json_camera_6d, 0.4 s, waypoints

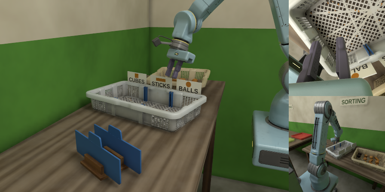R 91 -83 927, -34 94 7, -57 -26 78, 26. Base. Camera 374, 0 -95 -30
{"arm": {"position": [0.091, -0.083, 0.927], "rotation": [-0.751, -0.227, -0.620, -0.566, -0.260, 0.782], "gripper": 0.026}, "base": [0.000, 0.000, 0.000]}

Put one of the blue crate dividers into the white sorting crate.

{"arm": {"position": [0.050, -0.069, 0.861], "rotation": [-0.771, -0.525, -0.361, -0.228, -0.302, 0.926], "gripper": 0.026}, "base": [-0.001, 0.000, 0.000]}
